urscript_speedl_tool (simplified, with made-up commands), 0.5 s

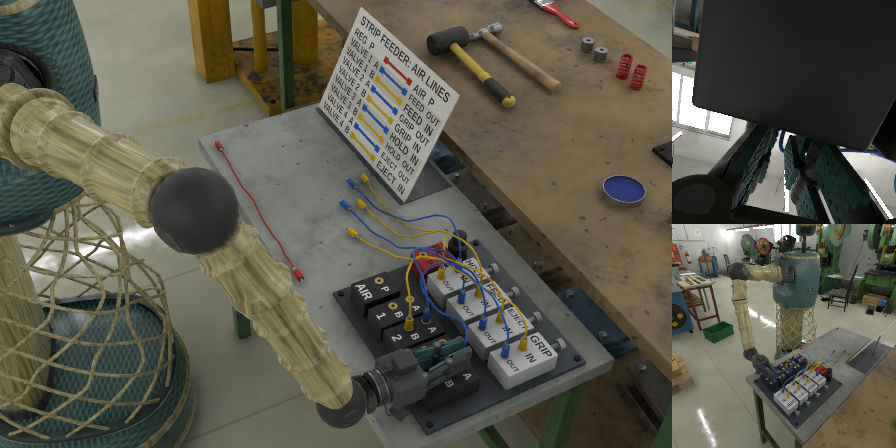R 219 1222 955, 89 2 45, -45 0 89, 13. Base. Camera 2052, 0 69 73, 100 0 0

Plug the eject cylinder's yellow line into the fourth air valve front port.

speedl(in_tool([-0.008, 0.000, -0.002, 0.00, 0.01, 0.01]), a=5)
rq_move(190)
set_base([0.000, 0.000, 0.000])
